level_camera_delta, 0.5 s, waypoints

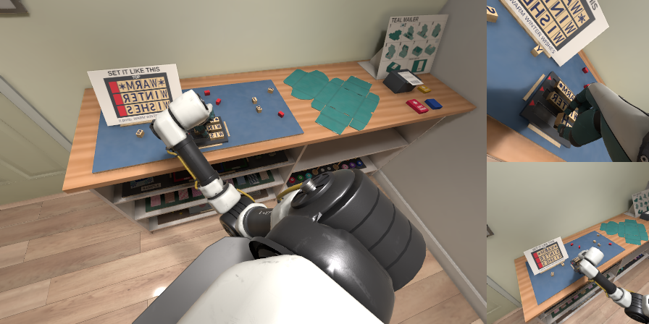R -96 506 464, 25 96 8, -29 0 96, 9, tips 15 29 124, 15 62 125, 6 45 63, -10 43 56, -22 42 51. Base. Head -47 52. Camera 567, 6 83 56, 100 -7 0

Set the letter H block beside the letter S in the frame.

R500514502500500500491t502516495i502484495m500499500r500499500l500500500 B500500500
